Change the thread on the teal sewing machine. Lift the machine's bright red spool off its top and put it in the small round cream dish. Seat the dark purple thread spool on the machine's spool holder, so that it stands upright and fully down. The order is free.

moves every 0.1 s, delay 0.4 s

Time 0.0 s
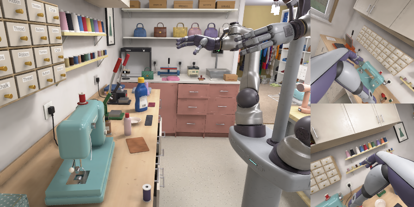C517 R541511526418536455443462573106t516488636i528615637m505616638r482616634 L574503436421537550553499585105t517512636i528385637m505384638r482384634

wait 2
Rr501490502
Rr504459498
Rr506431479
Rr505431459
Rr503459464
Rr501483474
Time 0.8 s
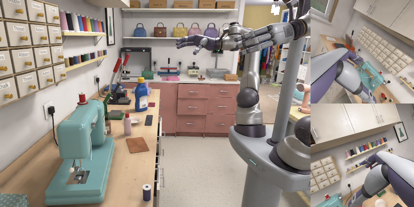C517 R541511526418536455443462573106t516488636i528615637m506616638r483610635 L574503436421537550553498585105t517512636i528385637m506384638r482384634

Rr500495488
Rr500497492
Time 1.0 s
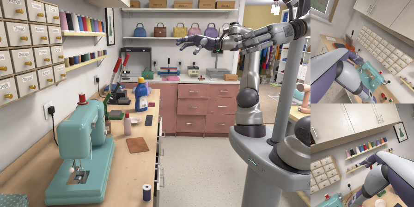C517 R541511526418536455443462573106t516488636i528615637m506616638r487560625 L574503436421537550553498585105t517512636i528385637m506384638r482384634

hold
Lr501510502
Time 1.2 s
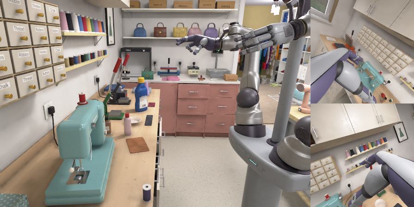C517 R541511526418536455443462573106t516488636i528615637m505616638r489535598 L574503436421537550553498585105t517512636i528385637m506384638r482384634

Lr504541499
Lr506569479
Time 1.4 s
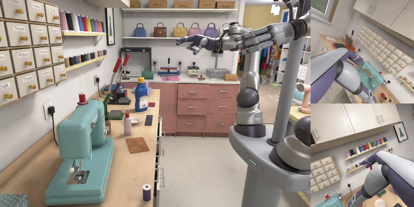C517 R541511526418536455443462573106t516488636i528615637m506616638r489532591 L574503436421537550553498585105t517512636i528385637m506384638r482384634

Lr505569459
Lr503542463
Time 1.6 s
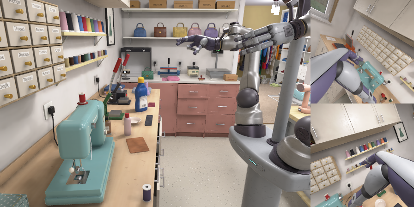C517 R541511526418536455443462573106t516488636i528615637m506616638r489531589 L574503436421537550553498585105t517512636i528385637m505384638r482384634

hold
Lr500505490
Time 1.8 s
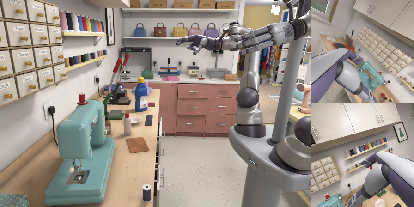C517 R541511526418536455443462573106t516488636i528615637m506616638r489531588 L574503436421537550553498585105t517512636i528385637m506384638r485410636

Lr500503491
R494502497t500506501i499494501m500494500 L496505498t500494501i499506501m500506500
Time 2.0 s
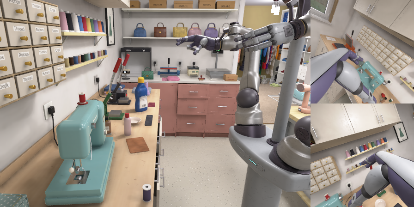C517 R541511526418536455443462573106t516488636i528615637m506616638r489531588 L574503436421537550553498585105t517512636i528385637m506384638r489459608

R485505492t500511501i499489501m500488500 L489512494t500489501i499511501m500512500
R474508486499500499500t500512501i499488500m500488500 L481521489500498500500t500488501i499512500m500512500
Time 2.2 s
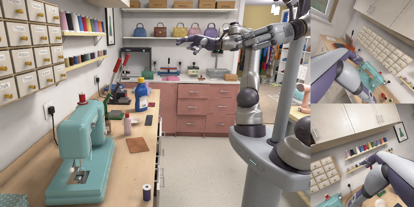C517 R541511526418536455443462573106t516488636i528615637m505616638r489531588 L574503436421537550553498585105t517512636i528385637m506384638r489466596

R464510482497499499500t500512500i499490500m500488500 L475530486500496500500t500488500i499510500m500512500
R457513479496499498500t500511500i499490500m500489500 L470536483500495501500t500489500i499510500m500511500
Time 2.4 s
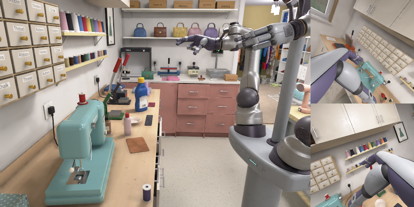C517 R541511526418536455443462573106t517488636i528615637m505616638r489531588 L574503436421537550553499585105t517512636i528385637m506385638r489469590

R455514477496499498500t500506500i500498500m500497500r500499499 L469539482500494501500t500494500i500502500m500503500r500501499
R453514476495499497500t501519500i499491500m500490499r500499496 L468541482500493501500t501481500i499509500m500510499r500501496
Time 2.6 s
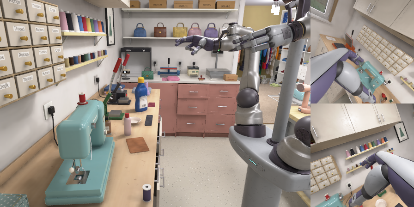C517 R536513524419537455443463573095t517496637i528606639m505608638r489531588 L571506434421536549553498585095t517504637i528393638m505393638r489469588

R453515475495499497500t500501500i500498500m500498500r500500501 L467541482500492501500t500499500i500502500m500502500r500500501
R454514476495499498500t500508500i500496500m500494500r500500499 L469540483500492501500t500492500i500504500m500506500r500500499
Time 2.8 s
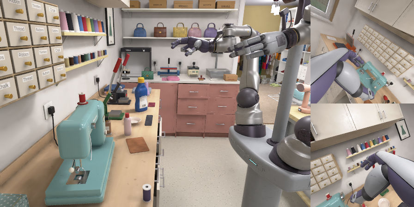C517 R528515520420537453441465573081t517503637i527600638m506601638r489531588 L565513431419536547550499587081t517497637i527399638m506399638r489469588

R452515476495499497500t499493499i500501499m500502500r500500502 L469542483500492500500t499507499i500499499m500498500r500500502
R453514476495499497500r500500501 L470542483500492501500i500499500m500498500r500500501
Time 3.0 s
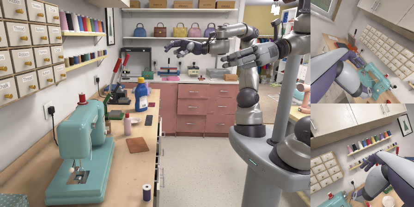C517 R517519514421537451440469574074t517507637i527597638m506597638r489531588 L558522427417535543545499589073t517493637i527402638m506403638r489469587

R454514476495499498500t500494500 L470542483499492501500t500506500i500499500
R453514476496499498500i500501500 L470543483499492501500
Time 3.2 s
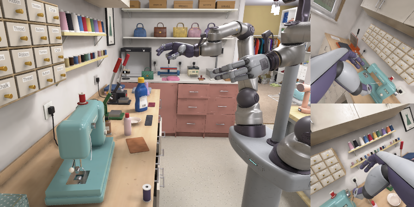C517 R507522509422537449439473574063t517514637i526593638m505593638r489530587 L551531423414535538540499592063t517486637i526406638m505407638r489470587

R452515476496499497500 L471544482500492501500
R454514476495499497500 L473543483500492501500
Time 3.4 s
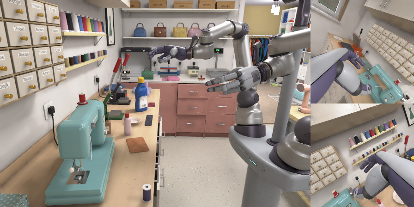C517 R496526504424537447437478575065t517512637i526594638m506593638r489530587 L544540419412535533535499594064t517488637i526406638m506407638r489470587

R453514476495499497500 L473544483500492501500
R453515475495498497500 L474546483500492502500
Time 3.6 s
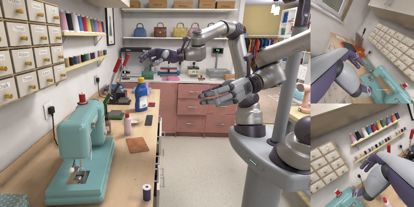C517 R486529499425536445436482575069t516509637i526594637m506595638r489530588 L537550415410534528530500596069t516491637i526405638m505405638r489470588

R454516474495498497500 L476547483500492502500
R455517472495499498500 L477548483500492501500
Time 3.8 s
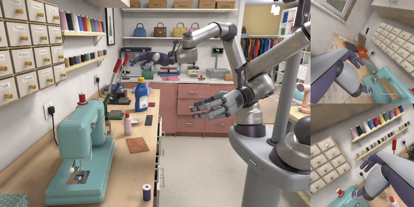C517 R476533493426537443435486575070t517508637i526595638m505595638r489530588 L531559411409534523524500597070t517492637i526405638m506405638r489470588

R457518471495499498500 L477548483500492501500
R461518471496499498500 L478547485500492501500
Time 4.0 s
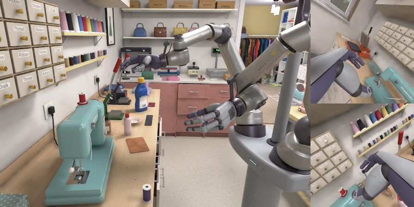C517 R465536488428536441434490575070t517508637i526595638m506595638r489530588 L525569407407533518519500598070t517492637i526405638m505405638r489470588

R466517473498499499500 L479547487500492501500
R473514476 L480548490500494500500
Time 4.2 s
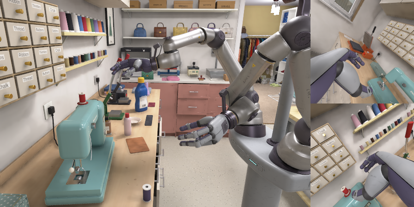C517 R455540482430536439433495574070t517508637i526595638m506595638r489530588 L520579403406532512513500599070t517492637i526405638m505405638r489470588

R482510483 L483545493500497500500
R490505490 L488536496
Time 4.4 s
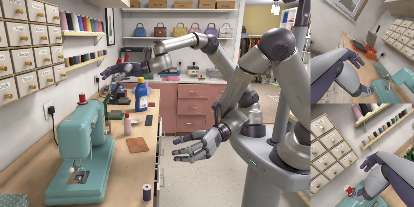C517 R446545476431535437432499574070t517508637i526595638m505595638r489530588 L515589399405531507507500600070t517492637i526405638m506405638r489470588

L492525498
L496513500
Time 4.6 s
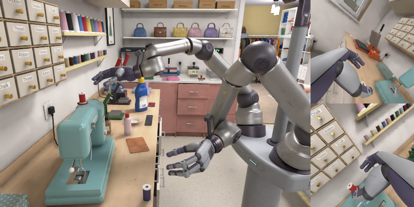C517 R439549471431535436432500573070t517508637i526595638m505595638r489530588 L510600396405531501501500600070t517492637i526405638m506405638r489470588

L498505500
hold
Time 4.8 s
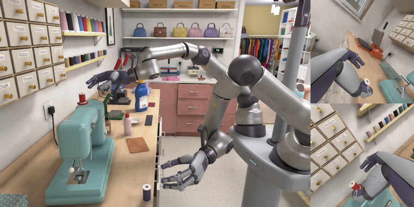C517 R436551467431535436432500573070t517508637i526595638m506595638r489530588 L506609395405531500500500600070t517492637i526405638m505405638r489470588

hold
R499500499i500498500 L499500500m500501500
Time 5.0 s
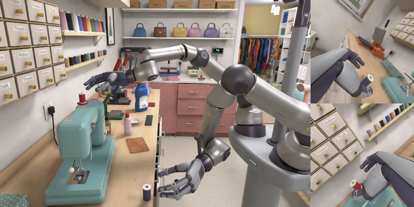C517 R435551467431534436432500573070t517508637i526595638m506595638r489530588 L505613395405531500500500600070t517492637i526405638m505405638r489470588

R496503496t500506500i499493500m500494500 L494502499t500494500i499505500m500506500
R492507492t500511500i499488500m500488500 L489505499t500488500i499511500m500512500
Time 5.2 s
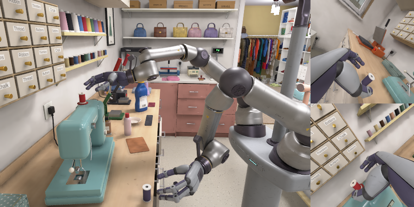C517 R435551467431534436432500573070t517508637i526595638m505595638r489530588 L505614395405531500500500600070t517492637i526405638m505405638r489470588

R488511488t500511500i499488500m500488500 L485507498i499511500m500512500
R487511486t500510500i500495500m500494500 L483507498t500498500i500501500m500502500
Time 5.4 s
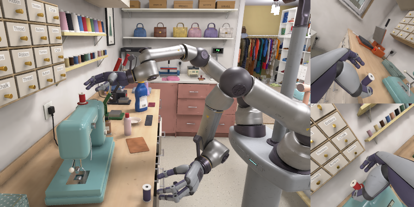C517 R435551467431534436432500573070t517508637i526595638m505595638r489530588 L505614395405531500500500600070t517492637i526405638m506405638r489470588

R489510487t500503500i500496500m500495500 L485506498t501485498i499507499m500507498r500501497
R492507491t500503500 L489504499t500498500i500503500m500502500r500500501
